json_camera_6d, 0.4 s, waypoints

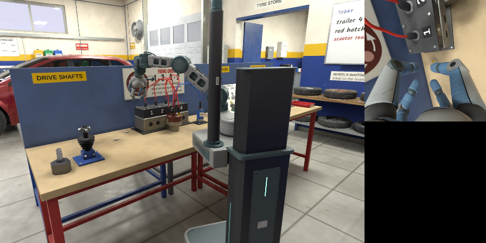R -308 -171 1538, -22 74 64, -37 54 -75, 41, tips 0 -30 158, 30 0 157, 0 30 157, -29 0 157. Base. Camera 500, -1 -97 -26
{"arm": {"position": [-0.308, -0.171, 1.538], "rotation": [0.900, 0.408, -0.155, -0.375, 0.540, -0.753], "gripper": 0.041, "thumb": [0.000, -0.030, 0.158], "index": [0.030, 0.000, 0.157], "middle": [0.000, 0.030, 0.157], "ring": [-0.029, 0.000, 0.157]}, "base": [0.000, 0.000, 0.000]}

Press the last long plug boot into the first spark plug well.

{"arm": {"position": [-0.311, -0.171, 1.537], "rotation": [0.897, 0.416, -0.149, -0.378, 0.547, -0.747], "gripper": 0.040, "thumb": [0.000, -0.030, 0.158], "index": [0.028, 0.000, 0.157], "middle": [0.000, 0.029, 0.157], "ring": [-0.029, 0.000, 0.156]}, "base": [0.000, 0.000, 0.000]}
